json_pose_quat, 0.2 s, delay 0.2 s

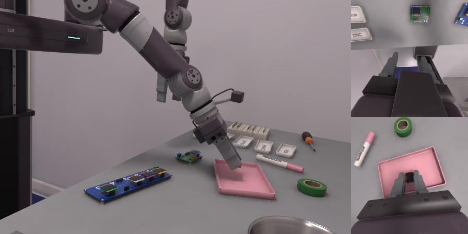R 588 201 49, 56 26 -79, 41 -91 -1, 26. L 335 274 159, -3 1 -100, -11 -99 -1, 60. Camera 839 -476 284, -53 83 -20, 83 55 9
{"right": {"position": [0.588, 0.201, 0.049], "rotation": [0.071, -0.925, -0.198, -0.317], "gripper": 0.026}, "left": {"position": [0.335, 0.274, 0.159], "rotation": [0.005, -0.998, 0.055, 0.015], "gripper": 0.060}}

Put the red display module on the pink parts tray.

{"right": {"position": [0.585, 0.200, 0.045], "rotation": [0.072, -0.925, -0.199, -0.317], "gripper": 0.000}}
